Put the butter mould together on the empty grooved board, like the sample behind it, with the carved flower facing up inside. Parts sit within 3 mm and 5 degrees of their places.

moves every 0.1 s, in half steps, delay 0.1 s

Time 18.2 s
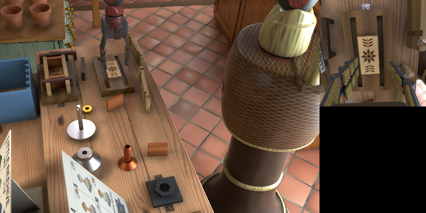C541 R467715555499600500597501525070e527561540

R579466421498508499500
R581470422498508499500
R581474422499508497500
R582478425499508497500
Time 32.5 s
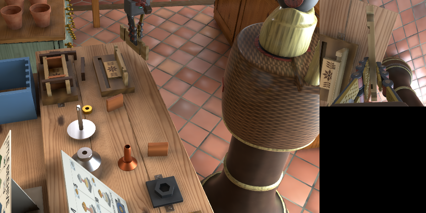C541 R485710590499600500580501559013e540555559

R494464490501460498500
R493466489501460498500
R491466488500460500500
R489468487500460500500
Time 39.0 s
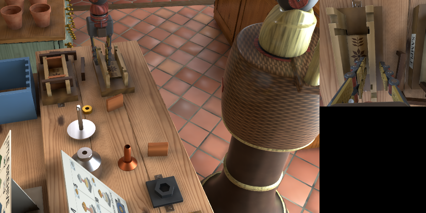C541 R453718561500600501404500473031e521569542

hold
R502492501
R502470501
R503444499500502500500
R507418492500512500500
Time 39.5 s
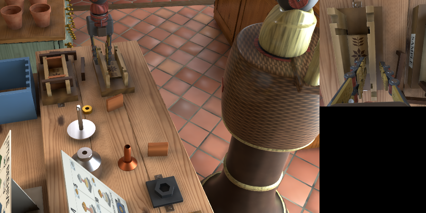C541 R453716561500600501404500473031e521568542

R514406480500524500500
R524412459500534500500
R535428437498538499500
R542448421498540499500
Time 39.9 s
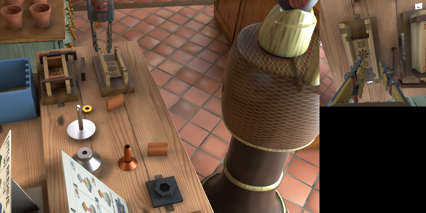C541 R455699557499600501401499487031e529555539

R546460415498540499500
R549472410498540499500
R551480410498540499500
R552488408499542497500
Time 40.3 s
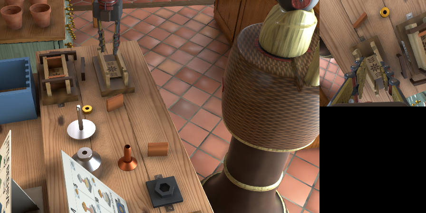C541 R465690538499600501402499519031e539544527

R551492410498542499500
R550496409498540499500
R551500410498540499500
R551504410498540499500
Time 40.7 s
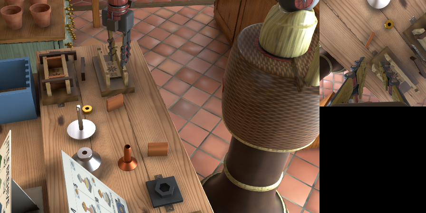C541 R475690519500600501411500546031e545539518

R551506410498540499500
R551508410498540499500
R550510411497540501500
R550512411497540501500
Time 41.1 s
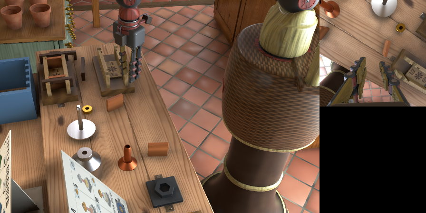C541 R483691503500600501426499567031e548538511

R550514411497540501500
R550518411498540499500
R549520413498540499500
R549524413498540499500
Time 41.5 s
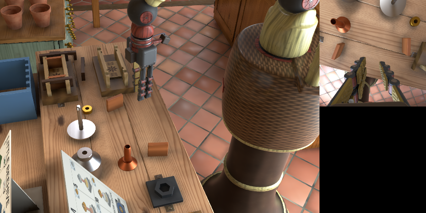C541 R494695482500600501451499587031e552539499

R549528413497540501500
R548534415497540501500
R545536420497540501500
R536540435497534498500
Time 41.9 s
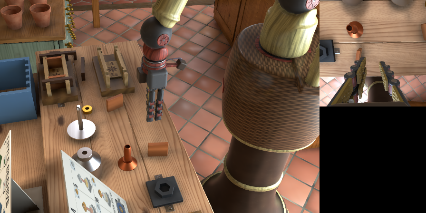C541 R504701464500600501477499597031e553542488

R525538457497526498500
R512526479497516501500
hold
hold
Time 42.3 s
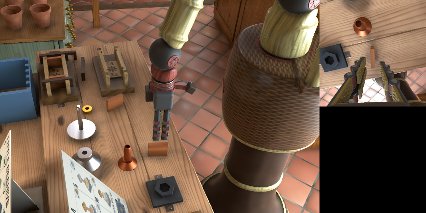C541 R508708456500600501493499600031e552546483

hold
hold
hold
hold
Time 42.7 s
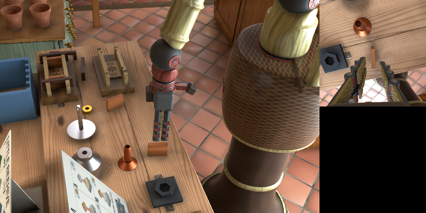C541 R508708456500600500493500600031e551546483

R502498504
hold
R502496504
hold
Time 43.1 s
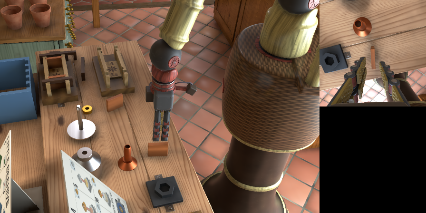C541 R508708456500600500493500600031e551546483

hold
R502516501
R499536502
R501556503501498498500
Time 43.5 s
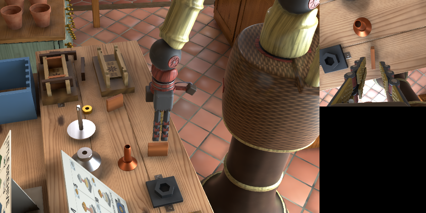C541 R508711456500600500493500600031e549549482

R499562502
R503556502
R503538502
R503516502
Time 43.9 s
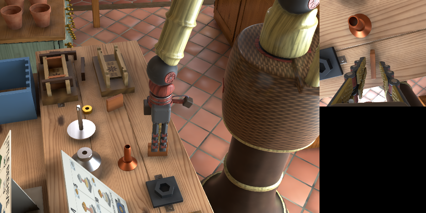C541 R507722456501600501492499600031e544556479

R503502502
hold
hold
R502496501499500502469
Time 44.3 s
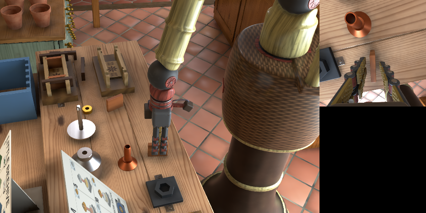C541 R508724456500600500492500600031e543558478

hold
hold
hold
hold
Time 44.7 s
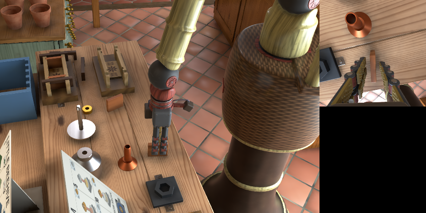C541 R508724456500600500492500600027e544558478

hold
hold
hold
hold
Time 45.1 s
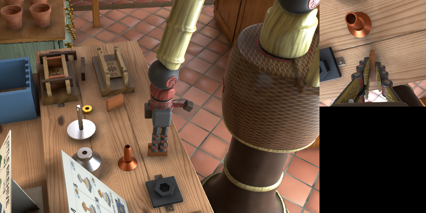C541 R508724456500600500492500600011e544558478

hold
R501494503
R501474503500498500500
R500452504500494500500
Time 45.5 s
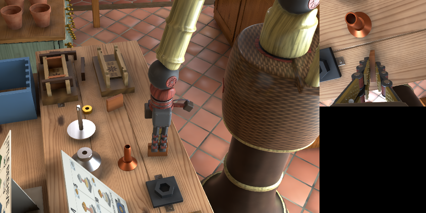C541 R508724456500600500492500600011e544558478

R496426507500488500500
R494414515500482500500
R482408522500480500500
R478416529501482498500
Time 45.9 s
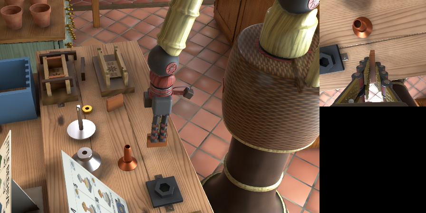C541 R506709458499600500482500598011e551545485

R475432527501484498500
R481452524501488498500
R489474514
R499488506500498500500
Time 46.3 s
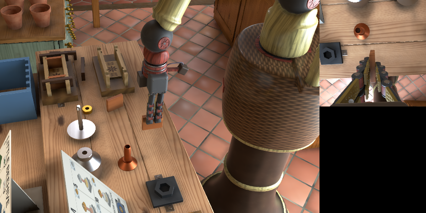C541 R501697463500600500473500596011e554540490

hold
hold
hold
hold
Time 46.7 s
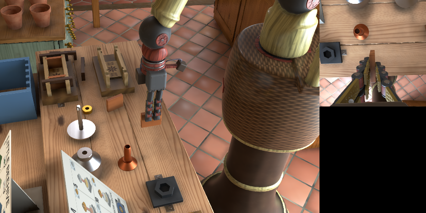C541 R501697463500600500472500596011e554540490

hold
R502496504
hold
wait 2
B501498500
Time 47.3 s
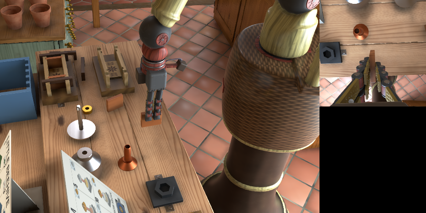C541 R501697463500600500472500596011e554540491

B505492500
B510482500
B515472500
B520463500
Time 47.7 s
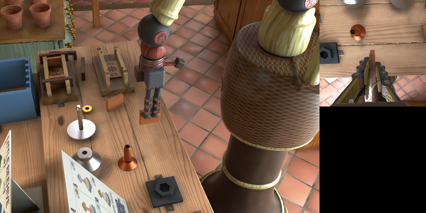C541 R498697469500600500472500596011e551540498

B525455499
B529448499
B532443499
B534440500
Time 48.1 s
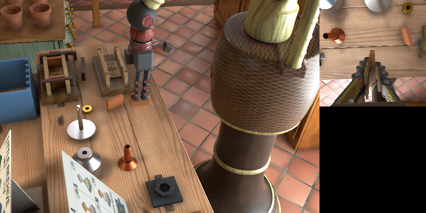C541 R489697492500600500473500596011e542540519

B535438500
B535437500
B534438499
B533441499
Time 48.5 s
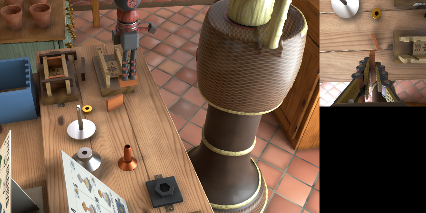C541 R479697515500600500473500596011e533540539

B531445499
B527451500
B523458500
B518467500
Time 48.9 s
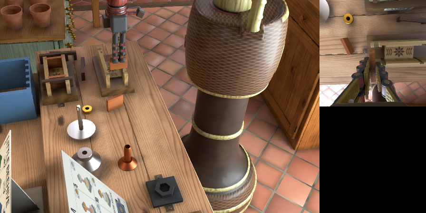C541 R468697540500600499473501596011e521540567

B514476499
B508486500
R503498499502500501500
hold
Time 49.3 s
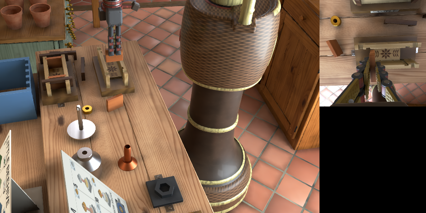C541 R465697548500600500473501596011e518540574

hold
hold
hold
R502510501
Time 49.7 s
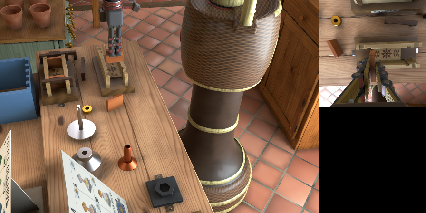C541 R466697546500600500473500596011e518540574

R502524492498502499500
R505522491
hold
hold
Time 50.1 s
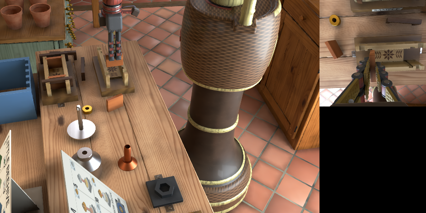C541 R466701545501600500474500596011e516542572

hold
hold
hold
R499498497
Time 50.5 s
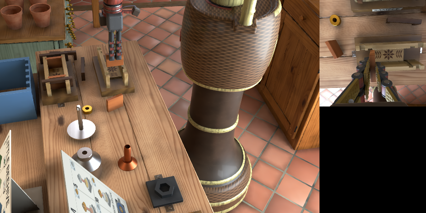C541 R466701546500600500474501596011e516542572

R500498493
R502506497
R503514499
R503518502
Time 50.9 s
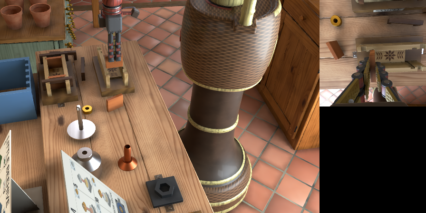C541 R466702544501600500473500596011e516543571

R502514501
R503510502
hold
hold
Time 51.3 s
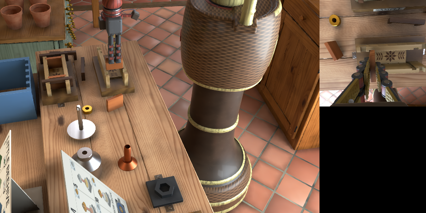C541 R466703544500600500474500596011e514544570

R503498502
R505488503
R502486504
hold
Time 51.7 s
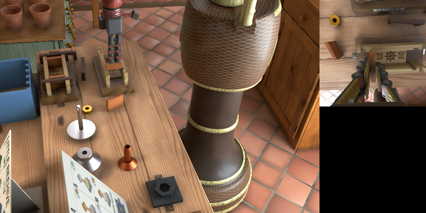C541 R465703544500600500474500596011e515543571

hold
R503494502
hold
hold
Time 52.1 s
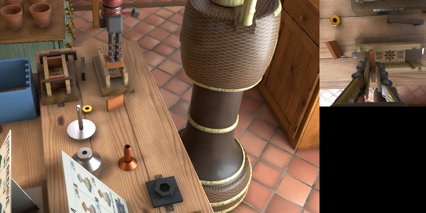C541 R466702545500600500474500596011e516543571

R502496501
R502496501
hold
R502496501
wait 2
R503496499509500505500
R503494495517500510500
R505496491524498514500
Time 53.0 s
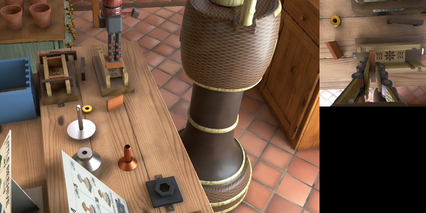C541 R466702544499600503474497596011e517543569

R505500491521498515500
R505504496514500511500
R502504501
R502504504
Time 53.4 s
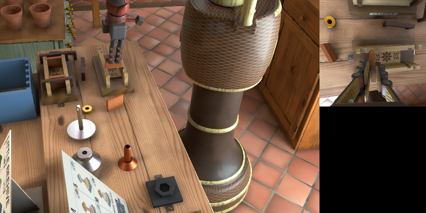C541 R466703542490598516474482595011e519545564

R502502504
R507500504
R512498503
R508500502501500494500
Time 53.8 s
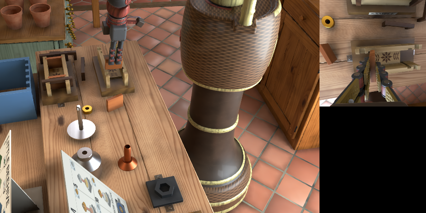C541 R466704543491598516474482595011e519545564

R502500501502502489500
R497500501502502489500
R501500498
R504500498
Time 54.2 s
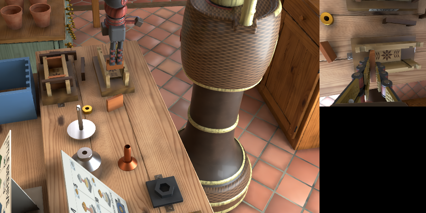C541 R467704543496598517474483595011e517546563

hold
R502502501494500499500
R501504505488500497500
R498504511480500495500
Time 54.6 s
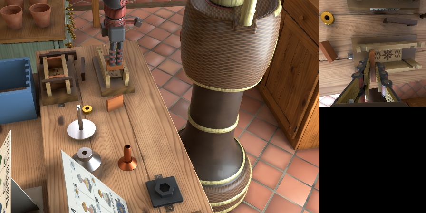C541 R467704542497599516474484595011e516547563

R497502512476500493500
R498500511484500495500
R500498504494500499500
hold
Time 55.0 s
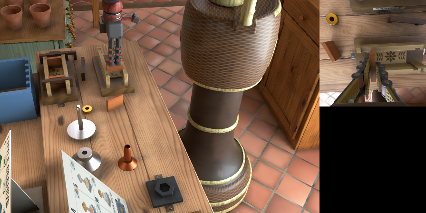C541 R466706544500600502473498596011e513546569

hold
hold
hold
R502496504
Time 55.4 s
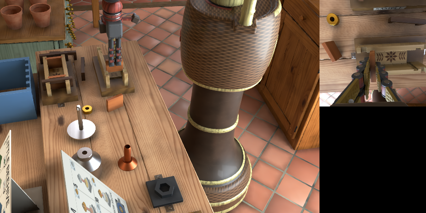C541 R466706544500600503473497596011e514546568

R504498505
hold
hold
hold
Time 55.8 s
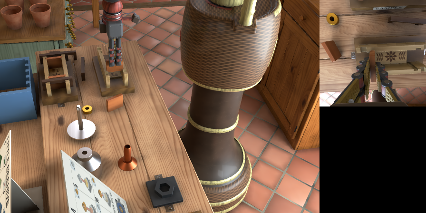C541 R466706544500600502473498596011e513546569

R501510503498500499500
R500524504494500499500
R501536505494500499500
R501536503496500500500
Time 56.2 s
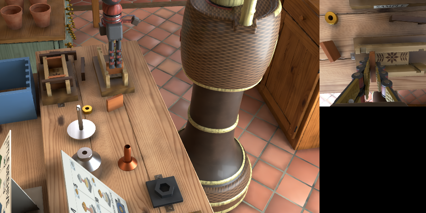C541 R466710544501600500473500596011e512548568

R502532501
R502522501
R503514502
R502510504
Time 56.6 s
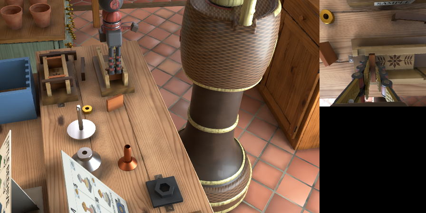C541 R466716544502600499473501596011e508552567

R502504504502500501500
R501500503
hold
hold
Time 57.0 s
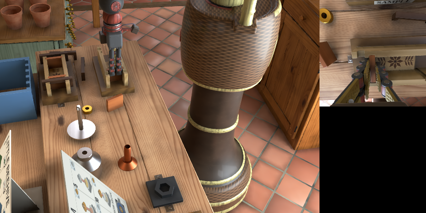C541 R466717544501600500473500596011e507553567

R501500503500500500521
hold
hold
hold
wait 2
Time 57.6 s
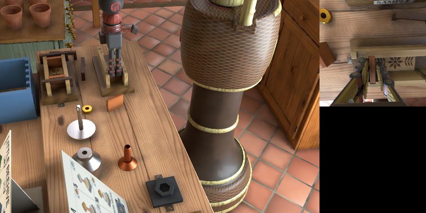C541 R465718544501600500473500596024e507554567

hold
hold
R503484502
R502466501
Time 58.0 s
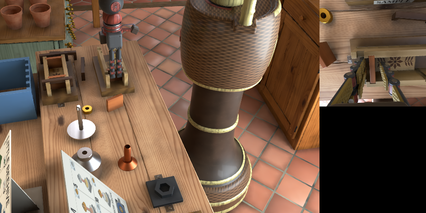C541 R466718544501600500473500596032e507554567

R502450501
R504450498500498500500
R506458482500492500500
R505470456500486500500
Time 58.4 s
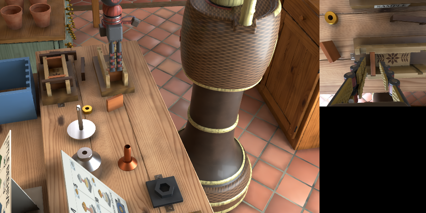C541 R466708543501600500471500596032e512547568

R505482429499478502500
R508490412500474500500
R510496404500472500500
R510498404497470501500
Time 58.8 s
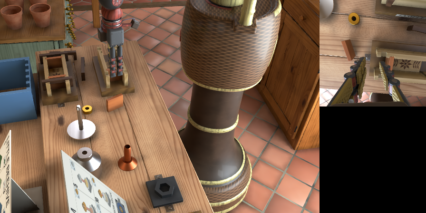C541 R467706529501600501458500591032e514548562

R511502416497472501500
R509508438497480501500
R506508462498488499500
R502502485
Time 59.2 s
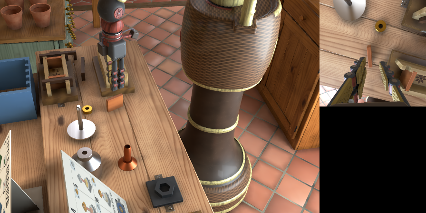C541 R468708513500600500443500582032e515552553

hold
hold
hold
R502516501
